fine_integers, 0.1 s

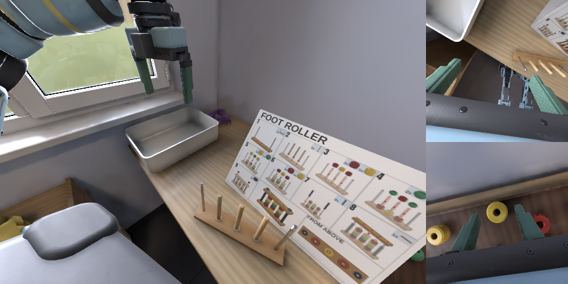R 660 -581 833, 40 -12 -91, -34 -94 -2, 56. L 459 295 1117, 0 0 -100, 0 -100 0, 110. Base. Head 28 39. Camera 216 41 1237, 68 37 -63, 48 -88 0
65987,-58115,83284,29728,-5247,6527,5588,45891,29533,111659,-31410,-20,-4,11000,0,0,0,4963,6789

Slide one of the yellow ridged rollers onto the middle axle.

66236,-58081,83066,29649,-5213,6595,5588,45852,29538,111665,-31416,-20,-4,11000,-5,0,0,4963,6789
